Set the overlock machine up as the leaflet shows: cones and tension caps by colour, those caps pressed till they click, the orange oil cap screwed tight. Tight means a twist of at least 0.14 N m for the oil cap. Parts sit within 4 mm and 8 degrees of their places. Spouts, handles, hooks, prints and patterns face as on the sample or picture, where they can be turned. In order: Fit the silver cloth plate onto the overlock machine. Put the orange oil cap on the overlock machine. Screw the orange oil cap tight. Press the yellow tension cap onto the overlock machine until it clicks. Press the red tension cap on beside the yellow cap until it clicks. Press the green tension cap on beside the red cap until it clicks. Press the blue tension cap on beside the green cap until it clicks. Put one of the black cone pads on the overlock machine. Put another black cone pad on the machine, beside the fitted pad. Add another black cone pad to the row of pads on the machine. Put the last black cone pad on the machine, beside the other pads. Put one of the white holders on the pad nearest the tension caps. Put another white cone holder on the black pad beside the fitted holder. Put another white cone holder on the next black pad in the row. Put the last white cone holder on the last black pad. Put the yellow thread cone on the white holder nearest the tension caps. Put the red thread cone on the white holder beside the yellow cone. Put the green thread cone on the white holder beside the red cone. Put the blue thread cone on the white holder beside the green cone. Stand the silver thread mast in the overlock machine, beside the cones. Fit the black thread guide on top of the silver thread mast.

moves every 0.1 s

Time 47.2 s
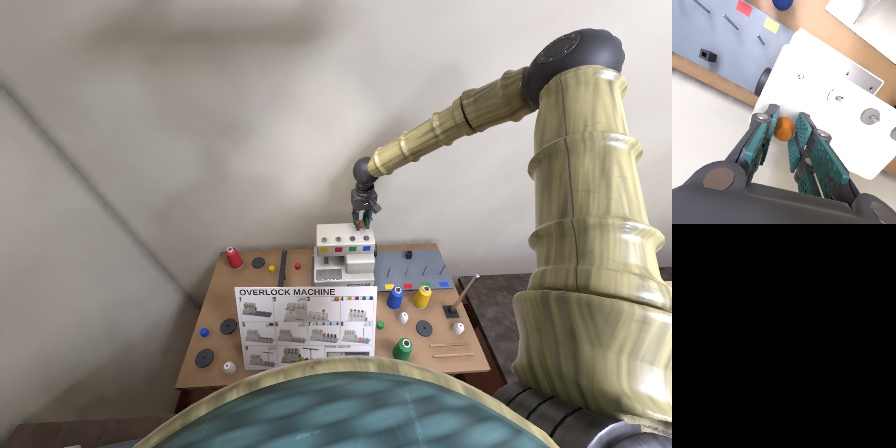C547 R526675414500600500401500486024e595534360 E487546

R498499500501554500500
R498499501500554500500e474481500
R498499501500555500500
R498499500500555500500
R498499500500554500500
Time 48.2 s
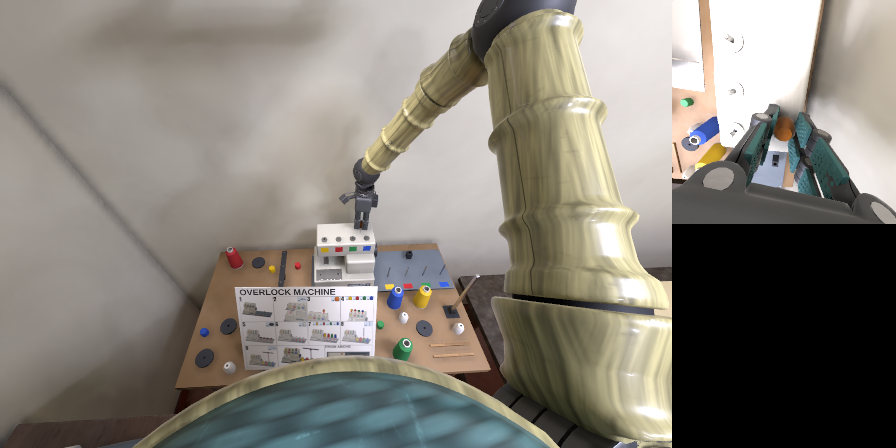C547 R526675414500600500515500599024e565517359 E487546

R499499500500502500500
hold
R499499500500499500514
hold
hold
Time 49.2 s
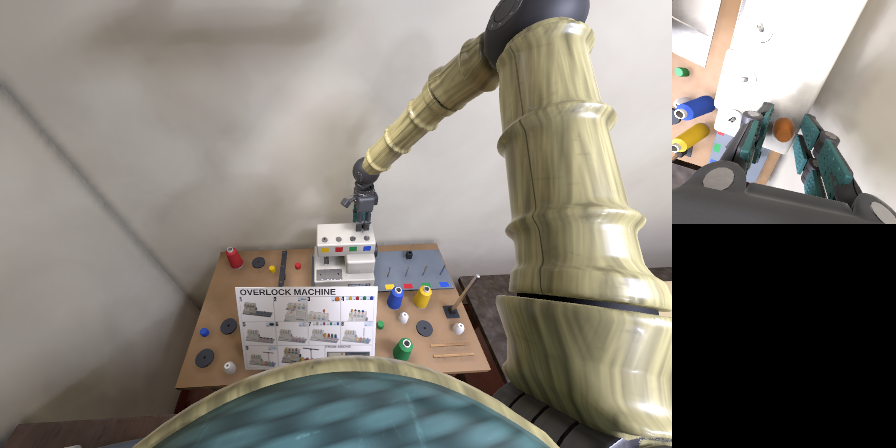C547 R526675414500600500474500596038e571520359 E487546

R501500501500448500500
R500500500500447500500e530516502
R499500499500447500500
R499499499500448500500
R500500499500448500500
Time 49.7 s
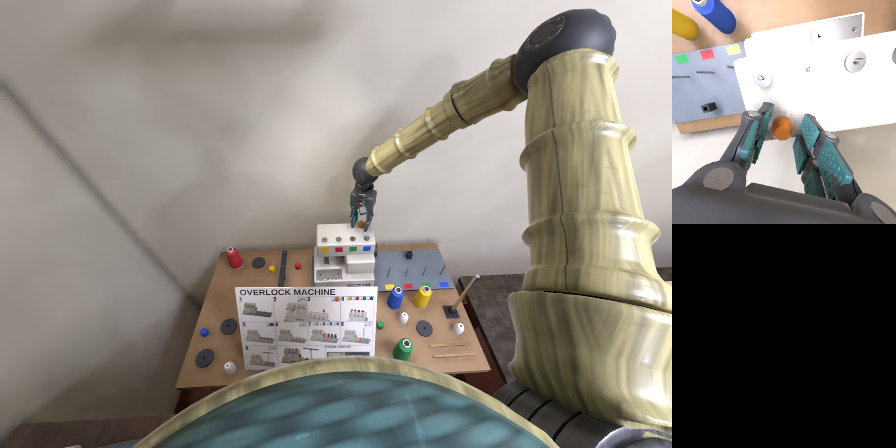C547 R526675414501600500404501529038e587529360 E487546

R500500500500447500500e523516500
R500500500500447500500
R499500500499448500500
R499500500500447500500
R500500499500447500500e514513499
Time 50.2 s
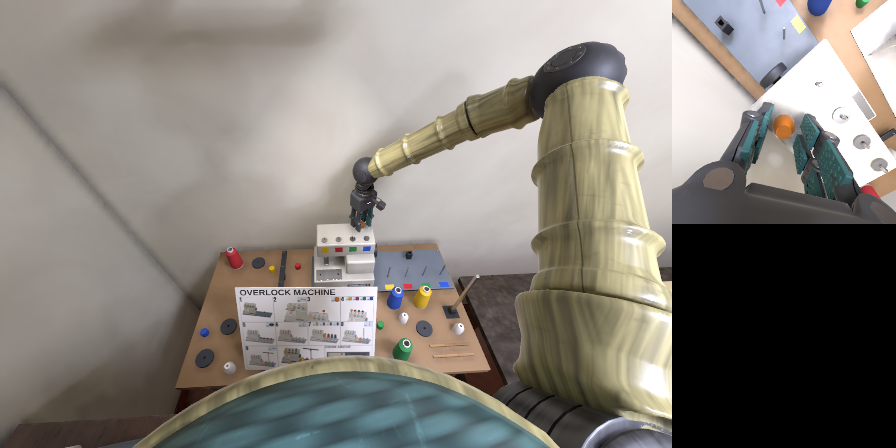C547 R526675414500600500425500434038e599538360 E487546

R500500499500447500500
R499500500500448500500
R499500500500447500500
R500500500500448500500
R500500499500449500500
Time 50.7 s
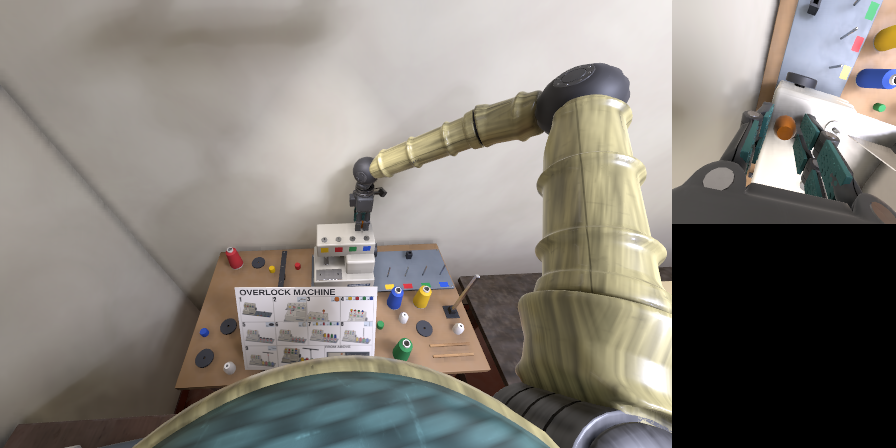C547 R526675414500600500514500401038e606545360 E487546

R500500499500449500500
R500499500500450500500
R499500500500450500500
R499500499500450500500
R500499499500449500500
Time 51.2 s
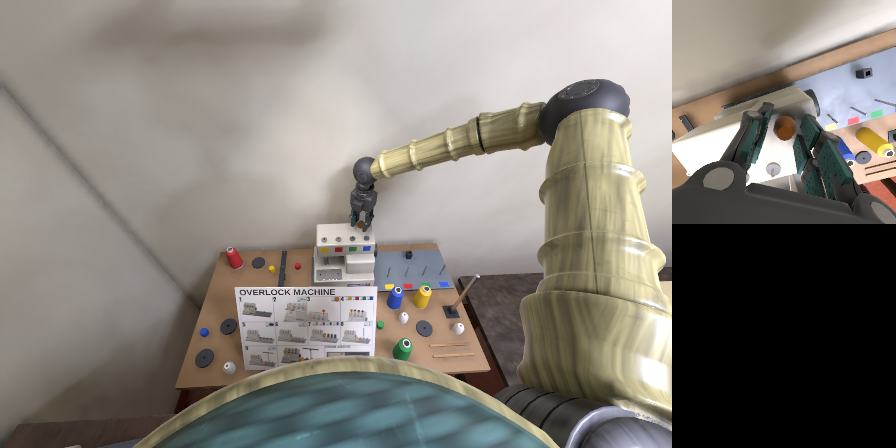C547 R526675414500600500589500455038e610551359 E487546

R500500500500449500500
R499500500500450500500
R499500500501450500500
R499499499501459500500
R500500499500479500500
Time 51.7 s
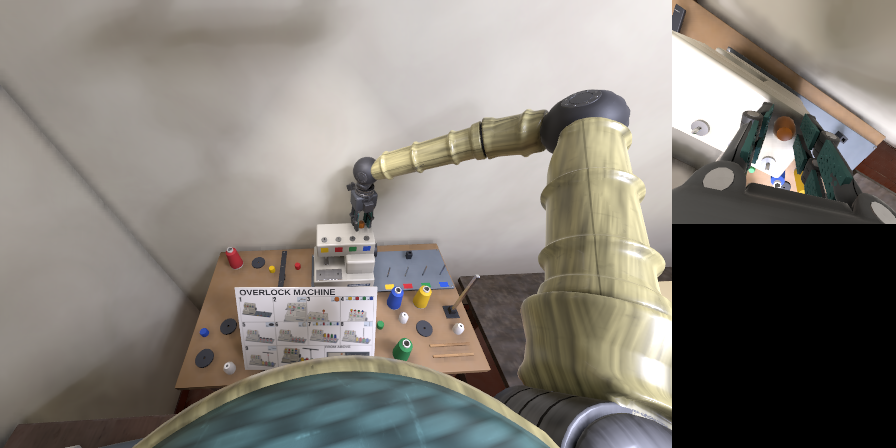C547 R526675414500600500593500537038e613555359 E487546

hold
hold
hold
R499499499500500499476
hold
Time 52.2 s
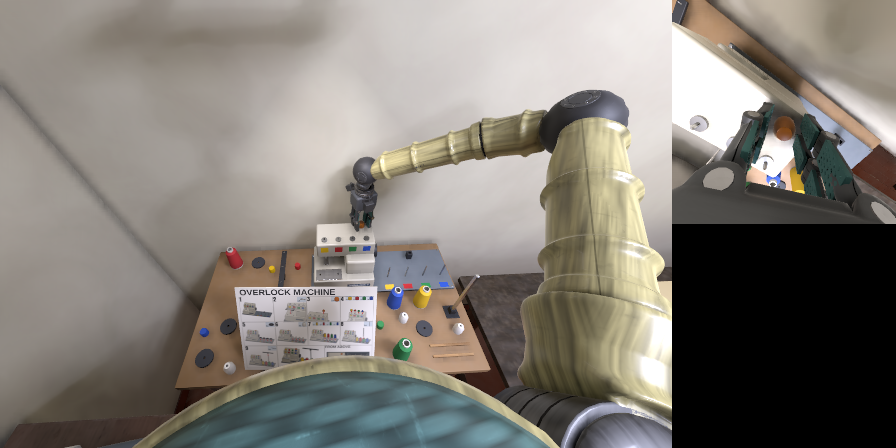C547 R526675414500600500592500539032e612555359 E487546

hold
hold
hold
hold
R499500500500511500500e494490501
R499500500500531501500
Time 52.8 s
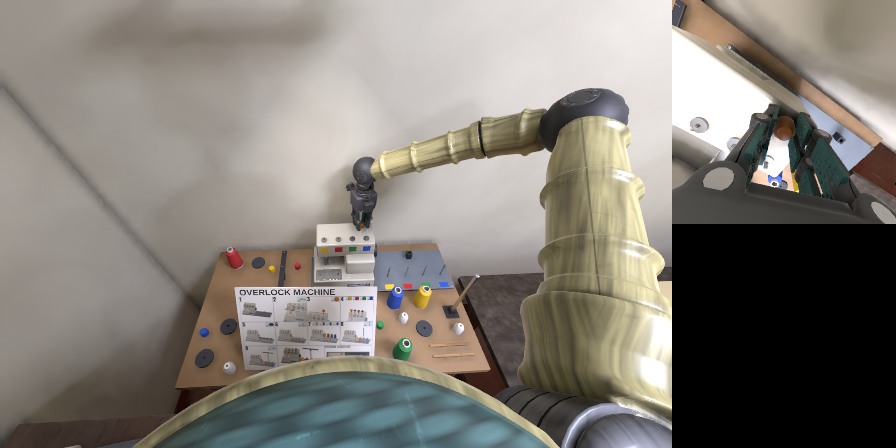C547 R526675414500600500595500532025e611553359 E487546

R499500500500546500500e492488501
R499500500500551500500
R499500500500552500500
R499500500500553500500
R499500500500552500500
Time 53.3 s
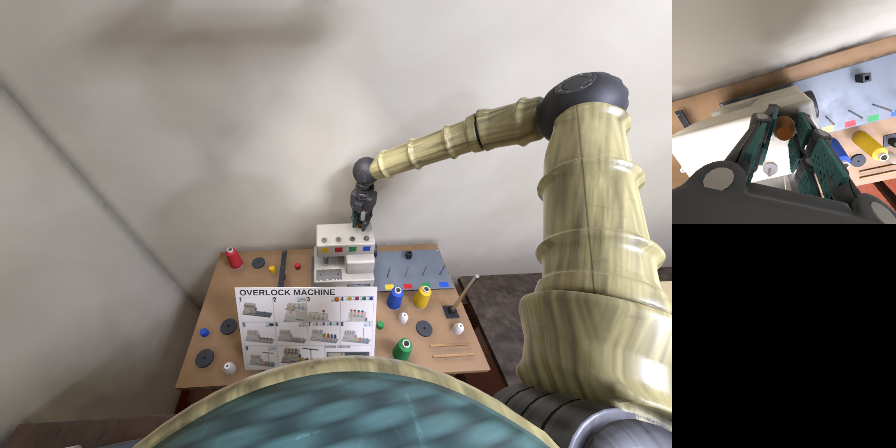C547 R526675414500600499582499443025e607548360 E487546

R499500500500552500500
R499500500501552500500
R499500500501552500500e487486501
R499500500500552500500
R498500500500552500500
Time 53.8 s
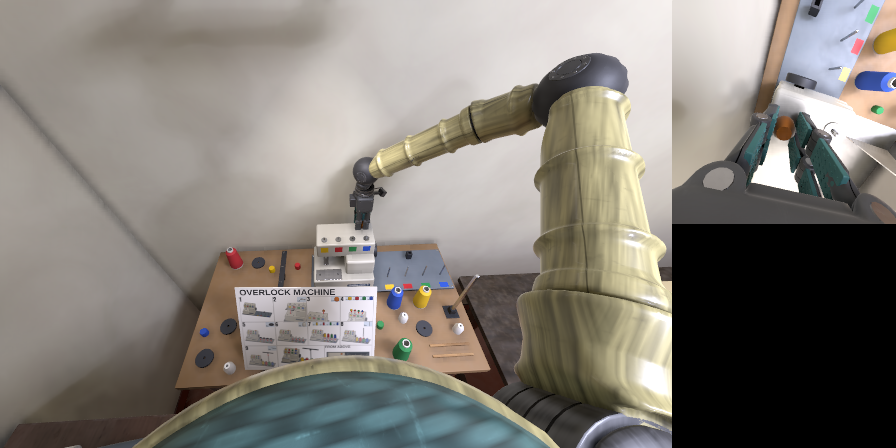C547 R526675414500600499497499400024e602541360 E487546

R498500500500552500500
R498500500500552500500
R499500500501552500500e482485501
R498500500501552500500
R498500500500554500500e477482500
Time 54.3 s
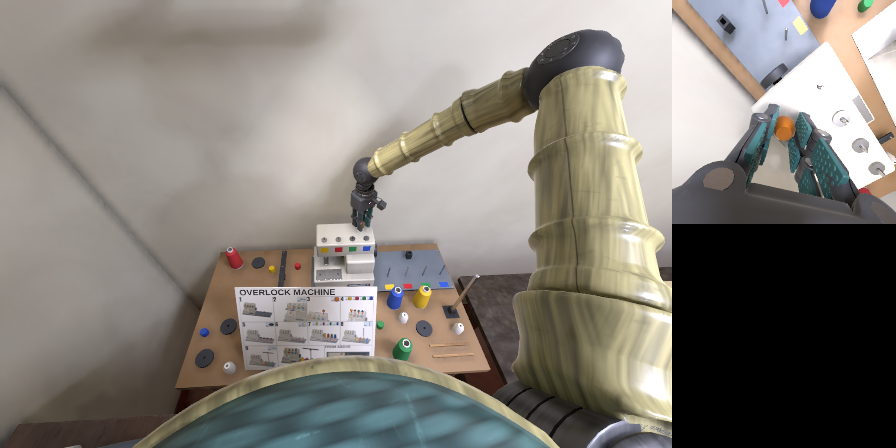C547 R526675414500600500414500448024e594534360 E487546

R498500500500555500500
R498500500500554500500
R498500500500554500500
R498500500500555500500e468481499
R498500500500555500500
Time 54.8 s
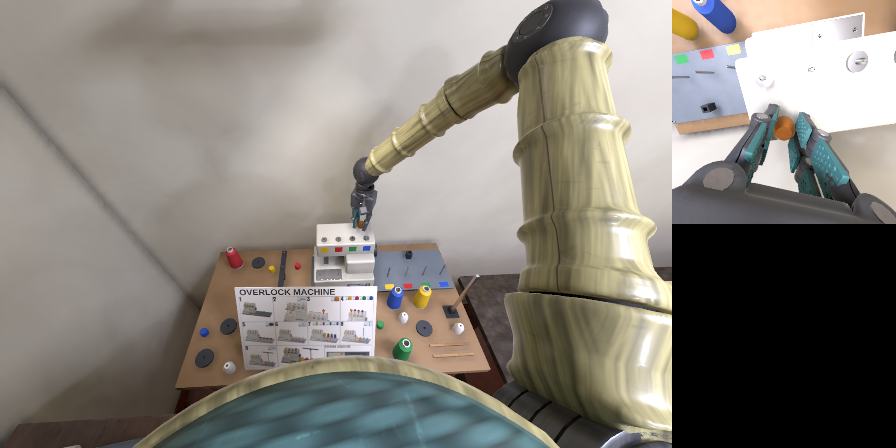C547 R526675414500600500412500548024e579524360 E487546

R498500500500554500500
R498500500500555500500
R498500500500555500500e461486497
R498500500500554500500
R498500500500554500500
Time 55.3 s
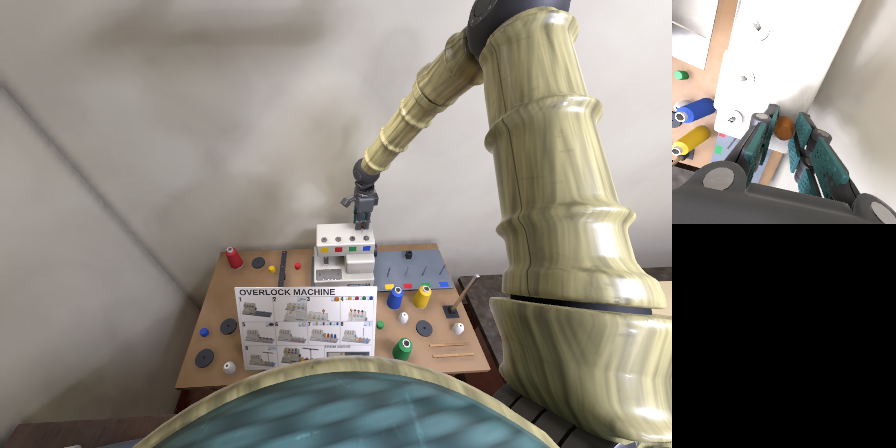C547 R526675414500600500497500600024e561516358 E487546

R498500500500538500500
R498500500500516500500
hold
hold
R498500500500499500513
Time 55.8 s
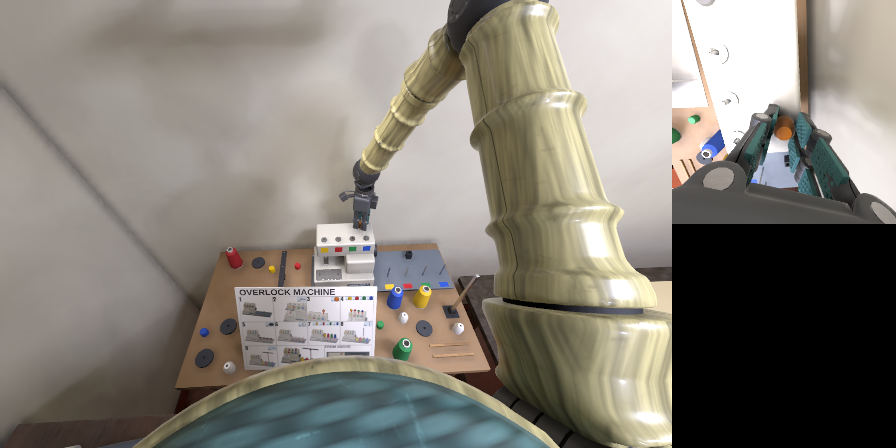C547 R526675414500600500532500595024e554515357 E487546

hold
hold
hold
R501500499500493500500
R501500499500473500500
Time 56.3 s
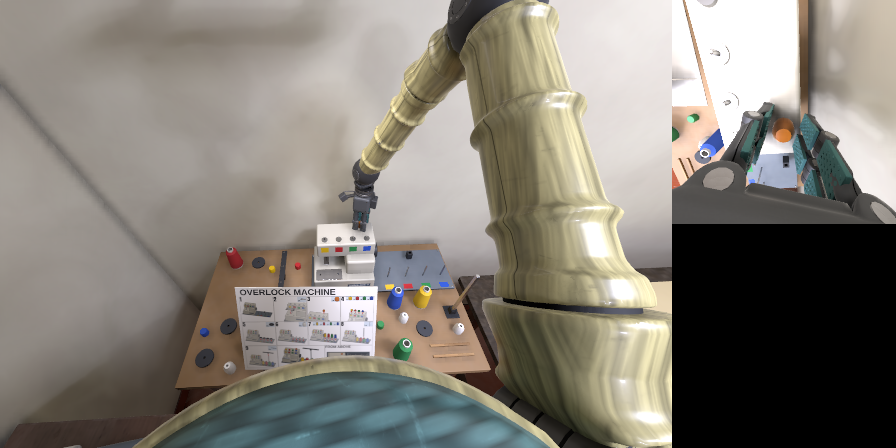C547 R526675414500600500527500596038e556515358 E487546

R501500499500455500500
R501500500500448500500e532510504
R499500500500447500500
R498500500500447500500
R499500500500447500500
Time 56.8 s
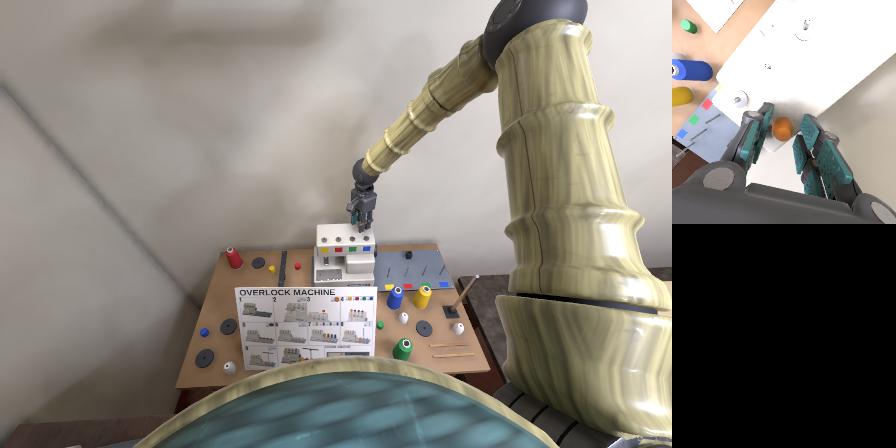C547 R526676414500600500438500578038e573521360 E487546

R500499500500448500500e531515501
R500500499500448500500
R499500500500448500500
R499500500500447500500e526517501
R500500500500447500500
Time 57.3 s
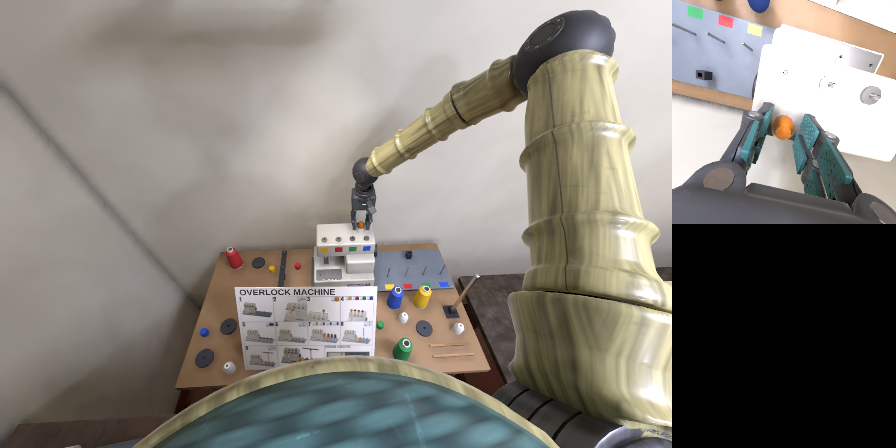C547 R526675414500600500401500489038e589530360 E487546

R500500500500448500500
R500500499500448500500e519517500
R500499499500447500500
R499500499500447500500
R499500500500448500500
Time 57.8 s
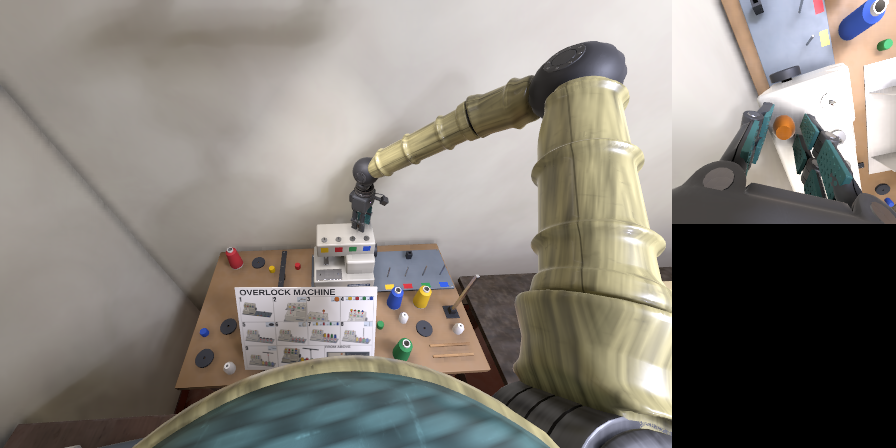C547 R526675414500600500456500410038e600539360 E487546

R499500500500447500500e512512499
R500500499500447500500
R500499499500449500500
R500499500500450500500
R500501500500449500500
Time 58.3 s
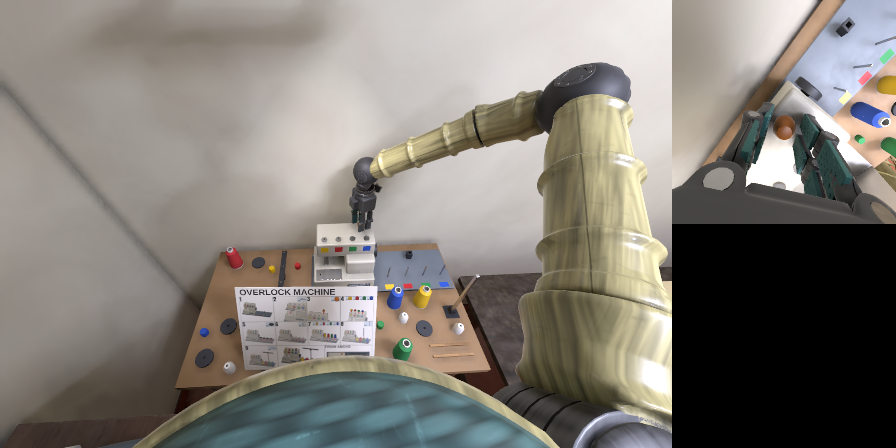C547 R526675414500600500552500414038e606546360 E487546

R499500500500450500500
R499500500500450500500
R500500499500450499500
R499499499500449500500
R499499499500451500500
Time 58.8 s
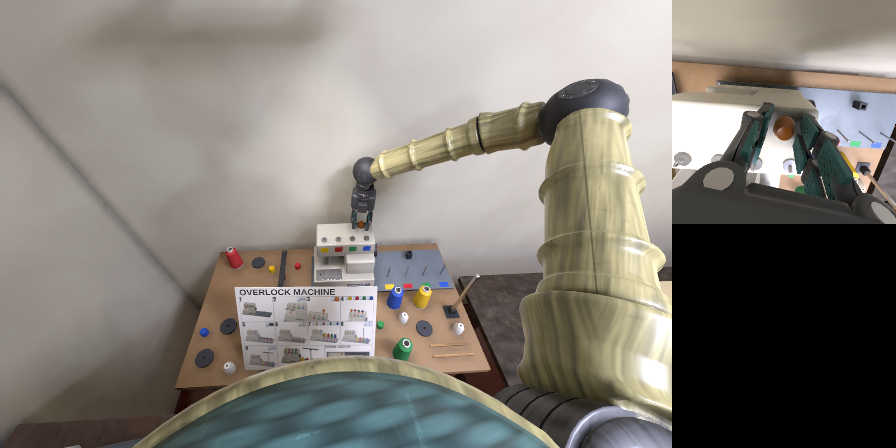C547 R526675414500600500600500493038e610551359 E487546

R500500500500467500500
R500500500500487500500
hold
hold
hold
hold
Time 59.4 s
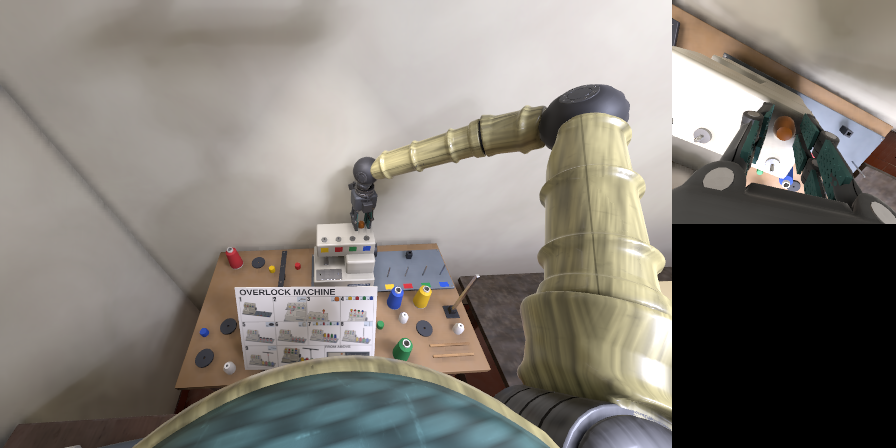C547 R526675414500600500597500523038e611553359 E487546

R500500500500500500476
hold
hold
hold
hold
hold
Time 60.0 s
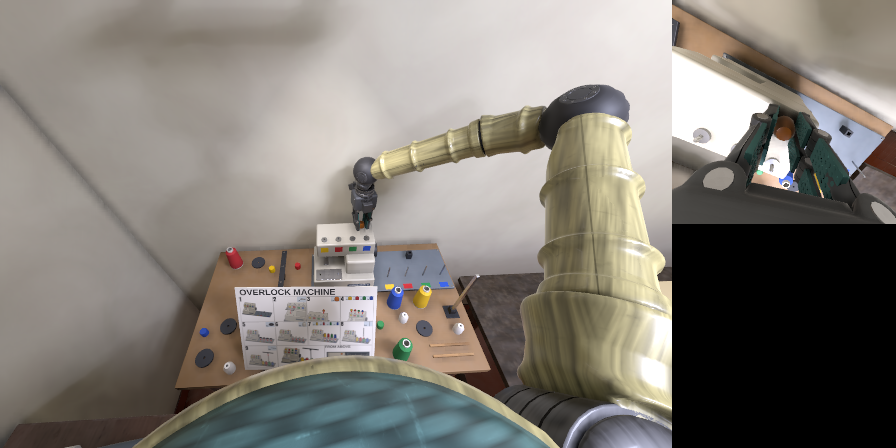C547 R526675414500600500597500523024e611553359 E487546

R499500500500508500500
R499500500500528500500e494492501
R499500500500544500500
R499500500500549500500
R499500500500550500500
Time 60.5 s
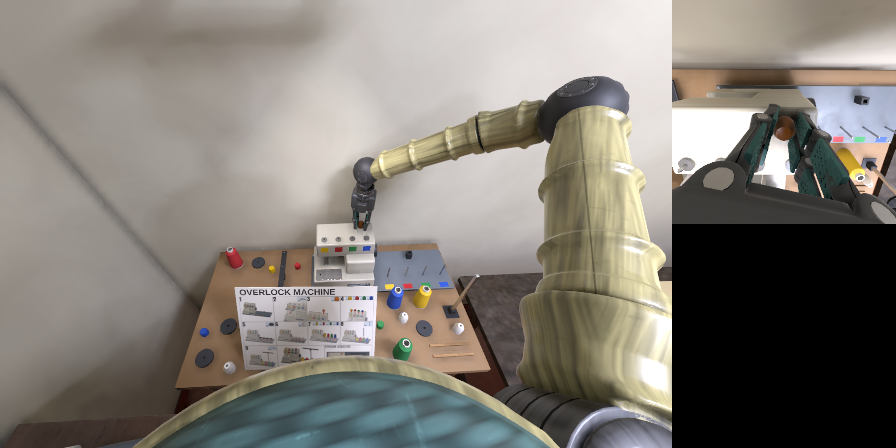C547 R526675414500600500595500468024e609549360 E487546

R499500500500550500500
R499500500500550500500
R499500500500550500500
R499500500500550500500
R499500500500550500500
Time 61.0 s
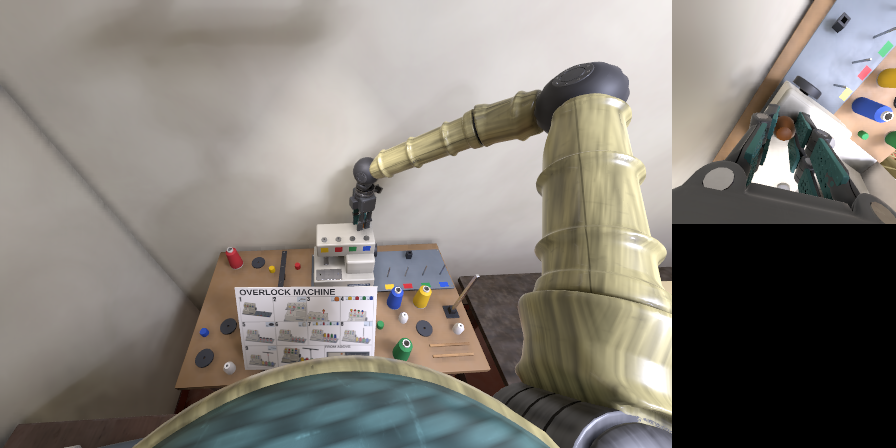C547 R526675414500600500528500404024e605544360 E487546

R499500500500550500500
R499500500500551500500
R498500500500550500500e486486501
R498500500500550500500
R498500500500550500500
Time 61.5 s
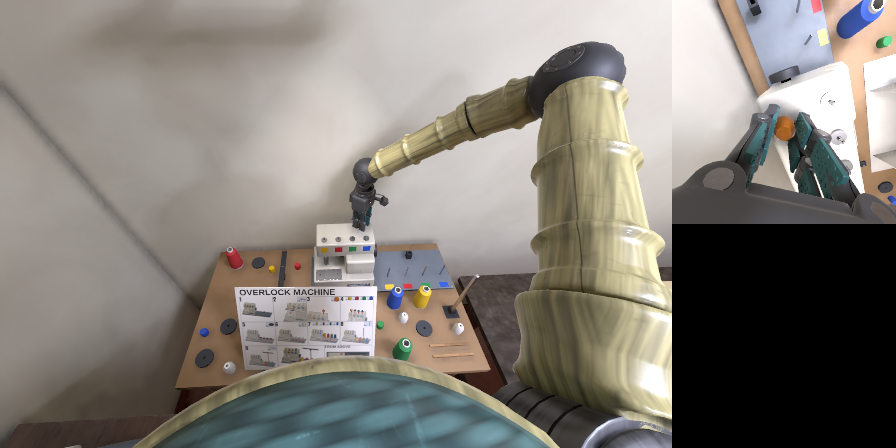C547 R526676414500600500438500422024e598538360 E487546

R499500500500550500500
R499500500500550500500e480483500
R498500500500550500500
R498500500500551500500
R498500500500552500500
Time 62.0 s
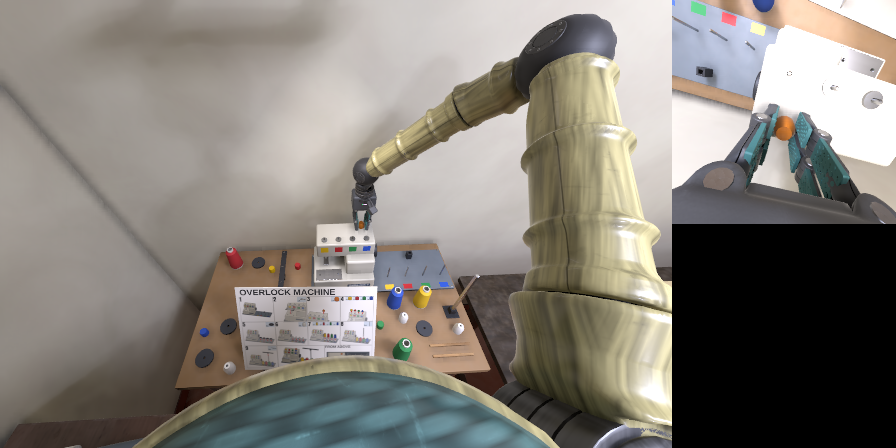C547 R526676414500600500400500504025e588529360 E487546

R499500500500544500500
R499499500499525501500
hold
hold
hold
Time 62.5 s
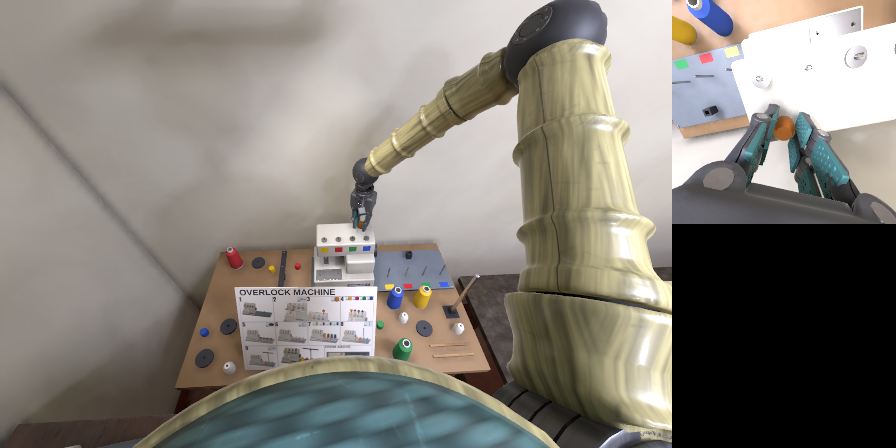C547 R526676414501600500410501543024e582526360 E487546

R498499500500500501500
R498499500500508501500e494496500
R498499500500529501500
R498500500500548500500
R498500500500555500500
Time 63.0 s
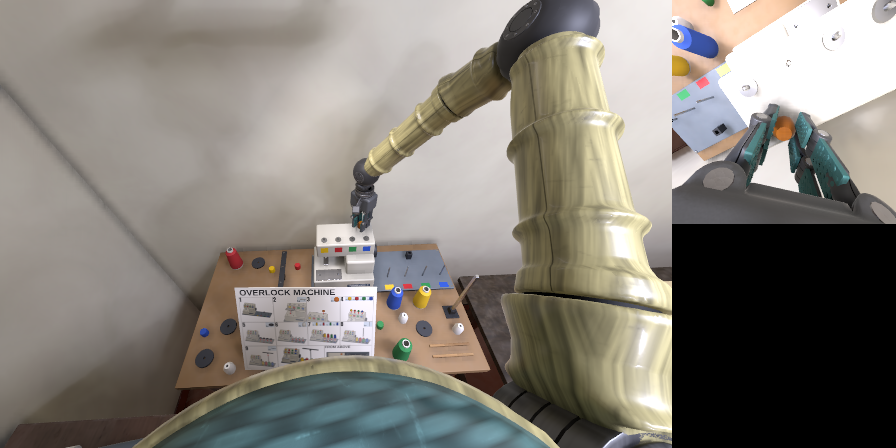C547 R526676414500600500432500574025e576523360 E487546

R498499500500548500500
R498499500500527500500
hold
hold
R499499500500501500511
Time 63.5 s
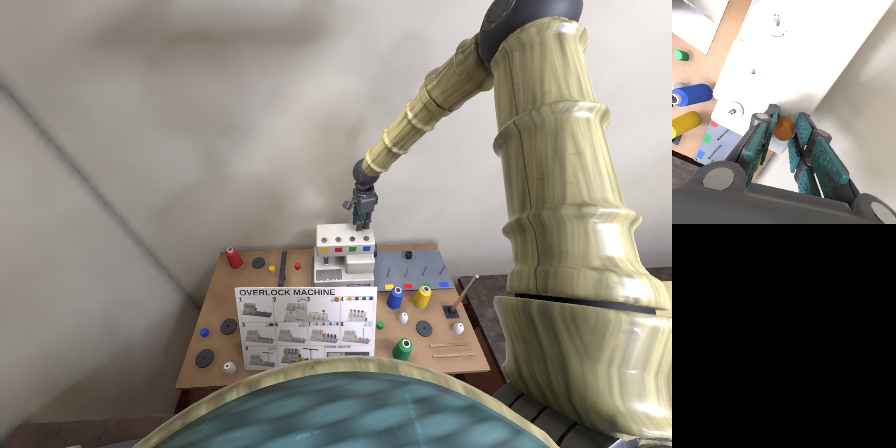C547 R526676414500600500470500595024e568519359 E487546

hold
hold
hold
hold
R500491499500499500500
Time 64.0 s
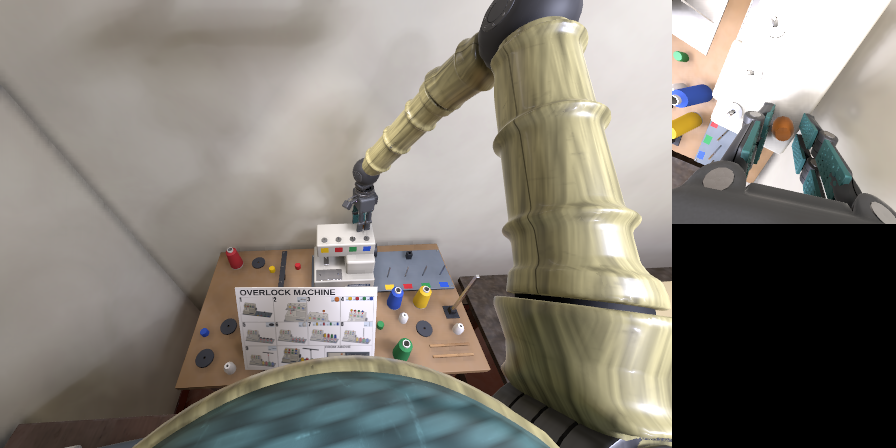C547 R526675414500600500470500595035e569519359 E487546

R500481499500497500500e503487492
R495478495500493500500e501485491
R488481489500487499503e500487492
R481486486501483499500
R478493483500482499503
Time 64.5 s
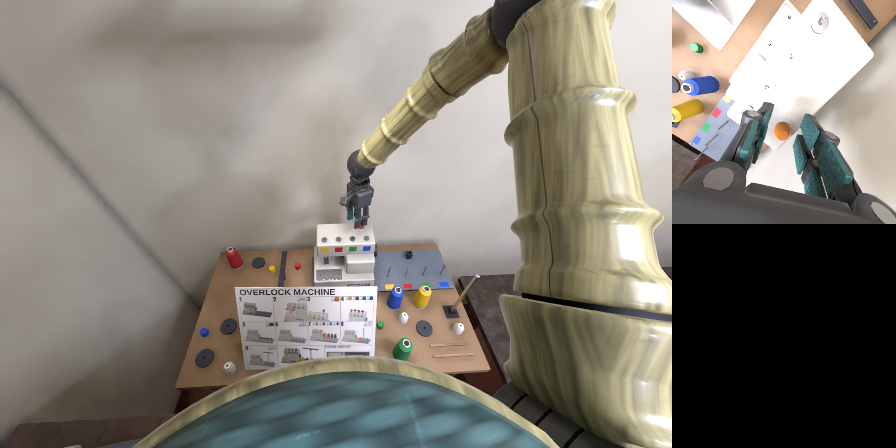C547 R520666409501600501450500587039e569512355 E487546

R476495483500482499500
R476495483500482499500
R476495483500482500500
R475496483500482500503
R474498485501482500500
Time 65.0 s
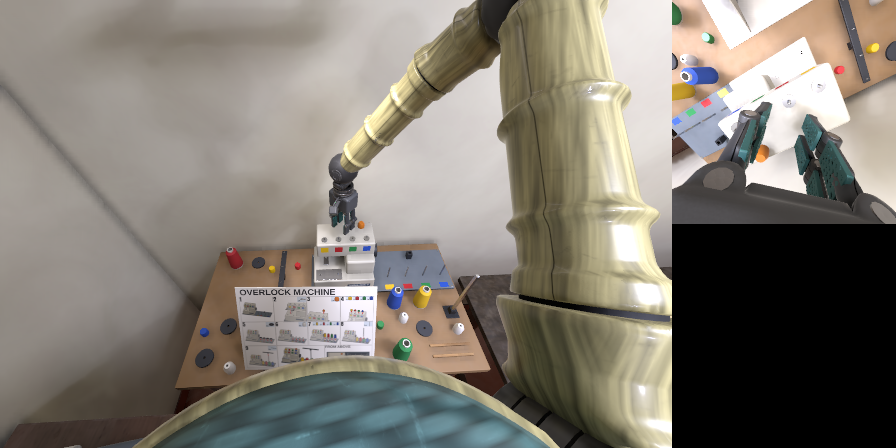C547 R507663400502600502424500565042e563509354 E487546

R473500485501481500500
R472500486500481499500
R471500487500482499504
R471501489501482500500
R471501490501482500500e484503502
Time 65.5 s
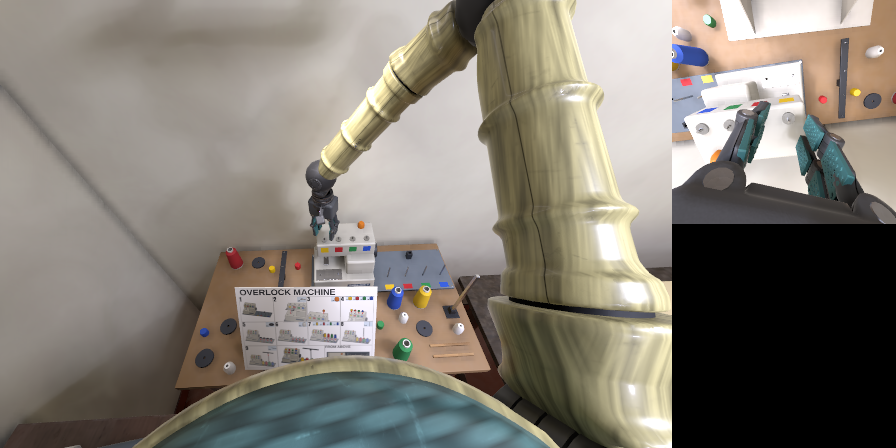C547 R491664393502600504406500534046e555510355 E487546

R470502491500482500500e484505503
R470503492500482500500
R471505495501482500500
R471506496501481501500
R472508497500482501500
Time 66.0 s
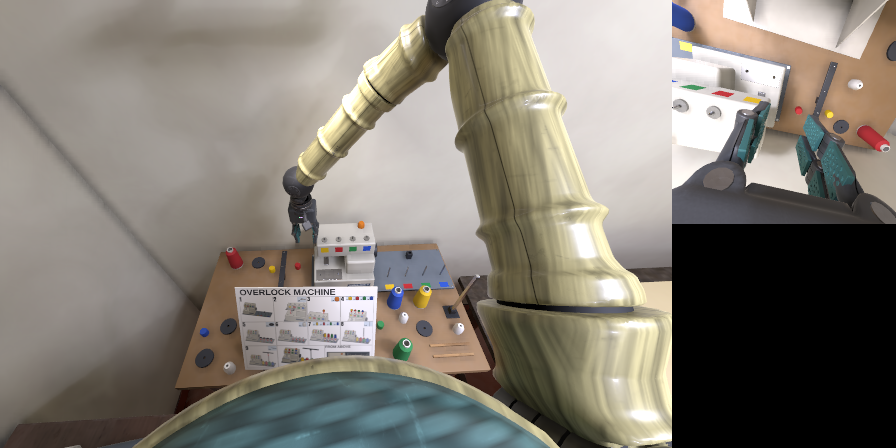C547 R475666390500600505400500499046e547515357 E487546

R473511498501482500500
R474513500501482500500
R475515499501482501500
R477518501501482501500
R479520502501482500500
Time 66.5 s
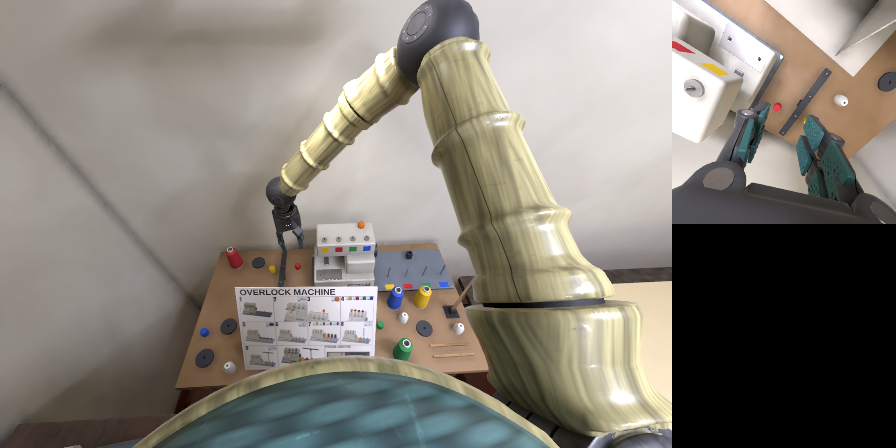C547 R461675390498600506407500464046e540526362 E487546

R479522503501482501500
R479523503501482501500
R481524503501482501500
R482524504501481501500e489527508
R482525504501481501500e489528507
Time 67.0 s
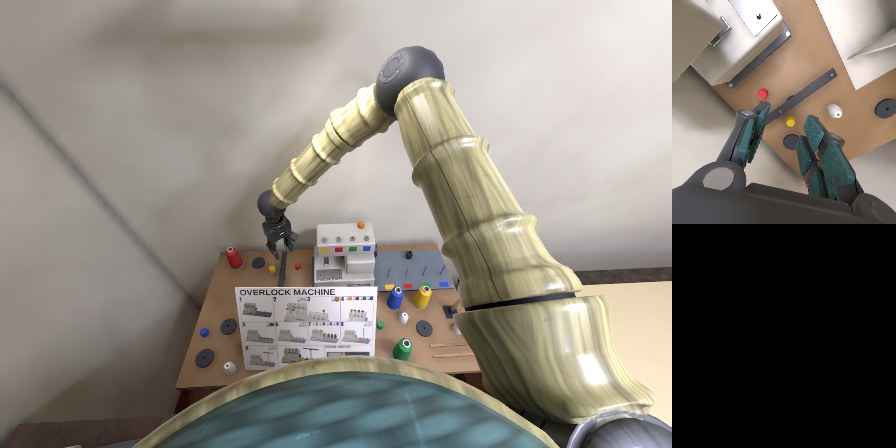C547 R451688392495600506425500434046e534541367 E487546

R482526505501482501500e491530507
R482526505500482501500e492533507
R482524506500482501500
R483525506501482501500
R484525506501482501500
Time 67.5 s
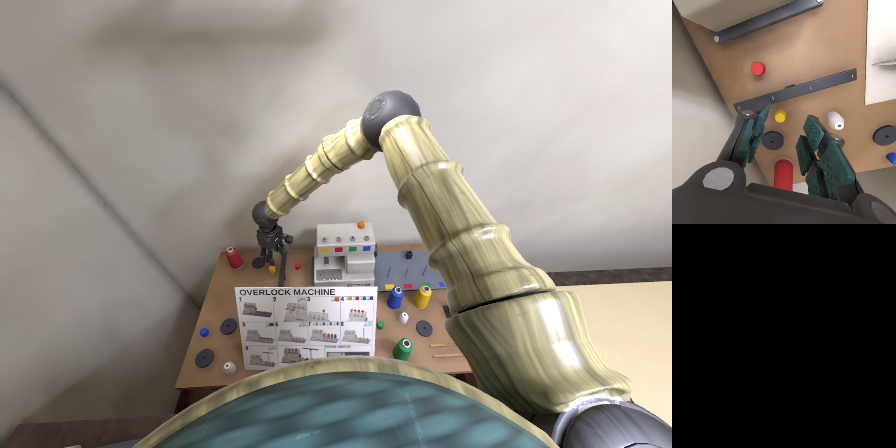C547 R441702395492600504453500412046e529559371 E487546

R484525506501482501500
R483525506501482501500
R482524506501483501500
R484523507501484501500
R487521506500488501500
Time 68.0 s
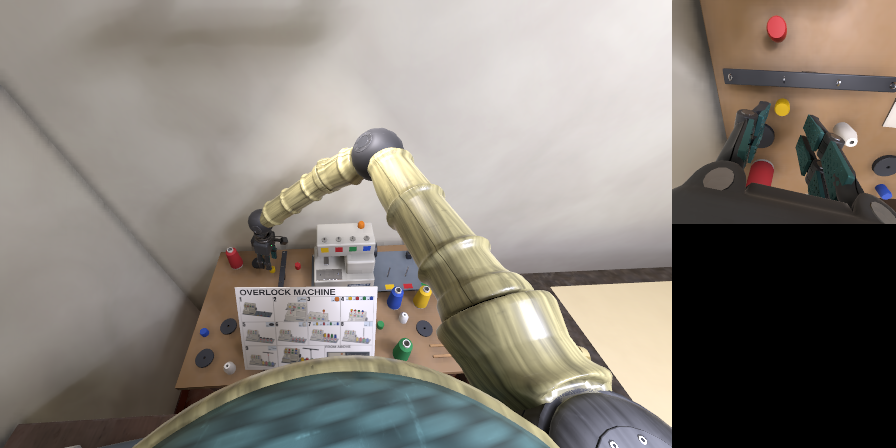C547 R432716398490600501483500401046e525578372 E487546

R492519504500493501500
R496513501501496501500
R499506500
R499501500
hold
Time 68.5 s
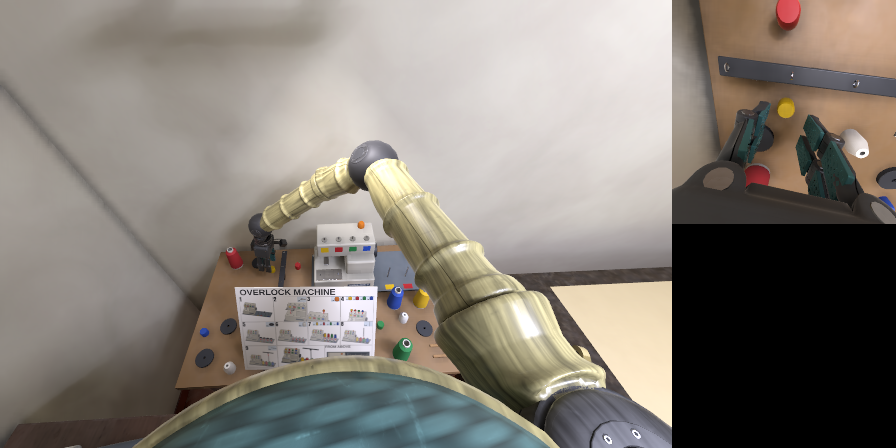C547 R430721399489599501488500401046e523585371 E487546

R500500500
hold
hold
R499505501
R499511501
R499514501
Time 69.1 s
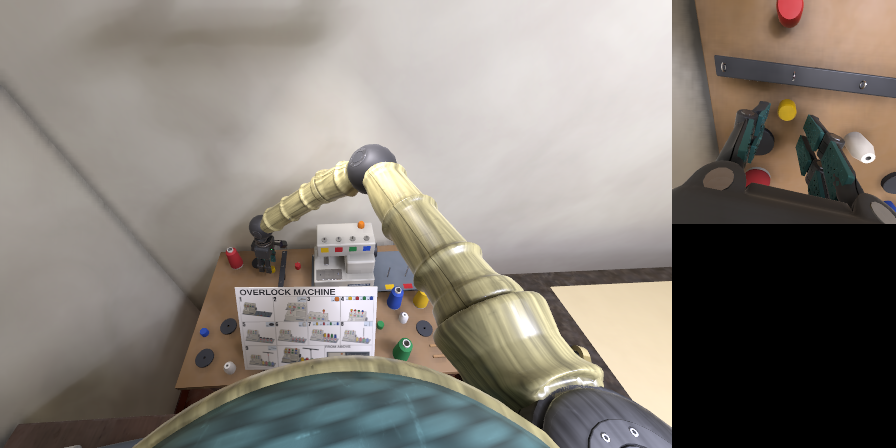C547 R430724400489599501488500401046e523587371 E487546

R499513500
R500508500
R500504500
hold
hold
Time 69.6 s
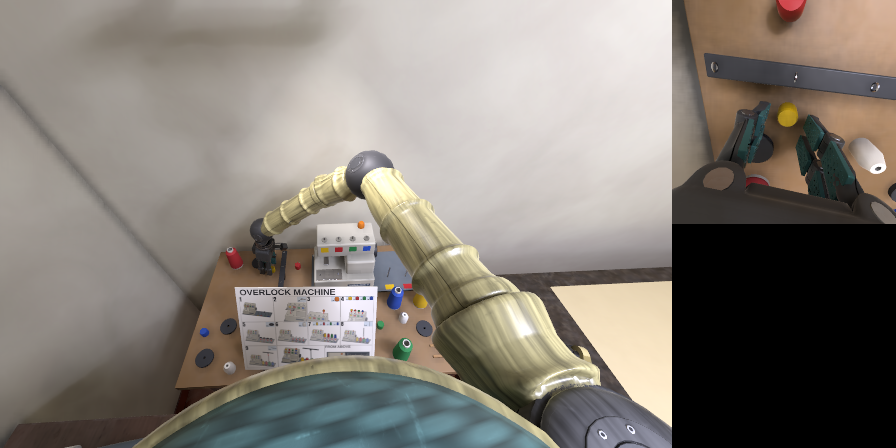C547 R430727400489599501488500401046e522590370 E487546

R500500500500500499465
hold
R500499499500500500500
hold
R500498500
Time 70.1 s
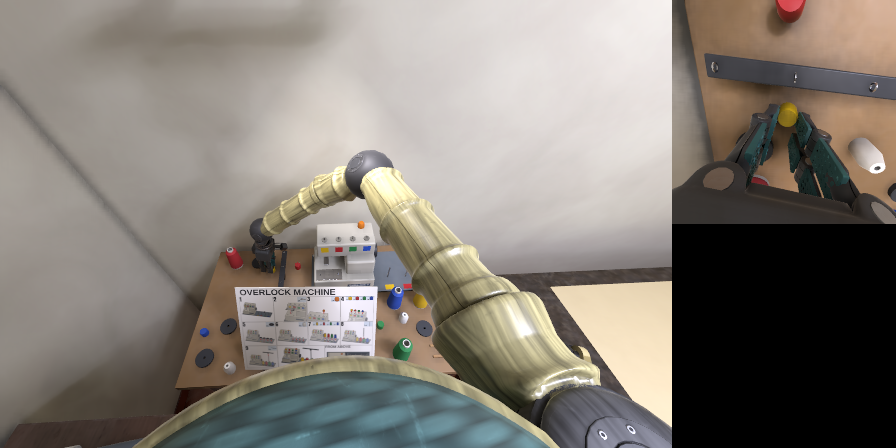C547 R430727400490599501488500401024e521590370 E487546

R500490500500498500500
R502481500500496500500
R507474499500491500500e512479504
R512472498500486500500
R517472498499483500500
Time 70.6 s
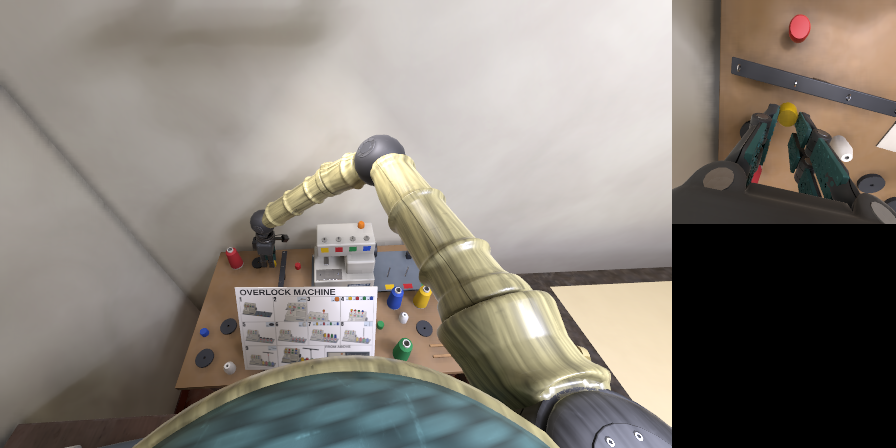C547 R434715399489599500505501400024e527582372 E487546

R519471498499482500500
R519471498500482500500
R518471498500481499500
R519471498499481499500
R519470498499481500500
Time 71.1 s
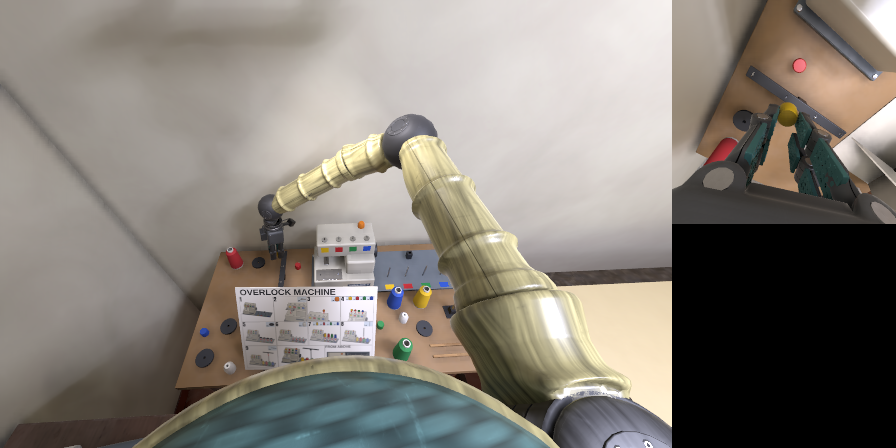C547 R444699398490599496540500408024e542571374 E487546

R520471498500481500500e526480500
R520471497500482499500e523480499
R519471497499482499500e524485499
R520471498499481500500e526484498
R521472498499481500500e524486498
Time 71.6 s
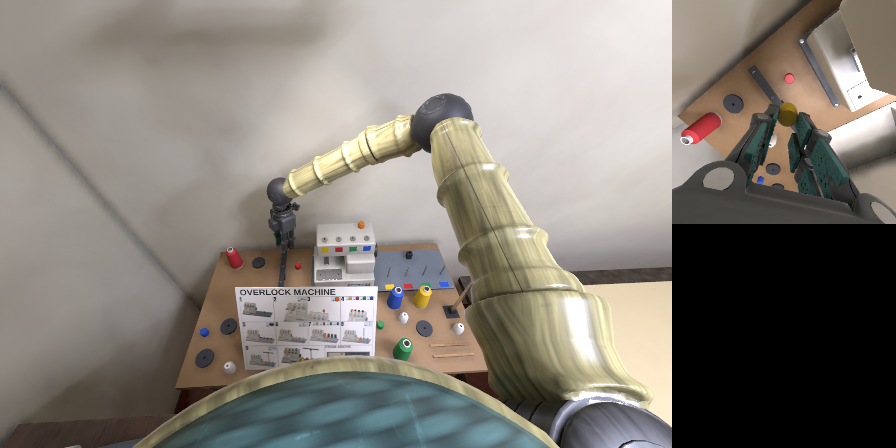C547 R455683397492599493570501428024e556561374 E487546

R521472497500481499500
R521474497500482499500
R522475497500482500500
R523477497499481500500
R525478498499481500500
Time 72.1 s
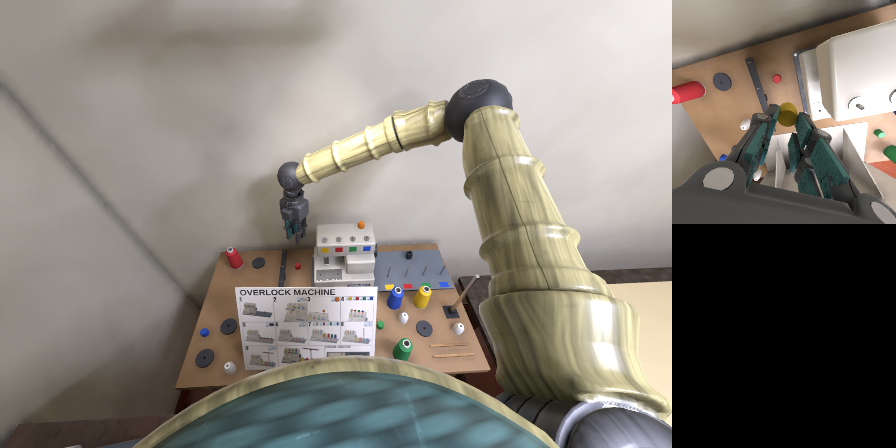C547 R468669396495599491590501457024e570554372 E487546

R526483497500482499500
R527486497500482499500
R526489497500482499500
R528492497500482500500
R529496496499483500500
